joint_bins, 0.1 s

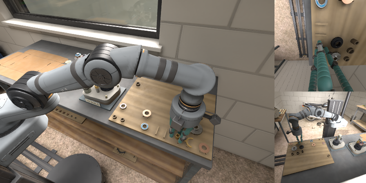R joints 49 22 62 45 -26 88 127, 325 -592 37, -1 1 -100, 69 72 0, 30. Torso joints 722. Base. Camera 27 -577 557, 63 33 -70, 43 -90 -4

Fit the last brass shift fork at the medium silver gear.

128 128 128 128 128 128 128 17 128 128 128 128
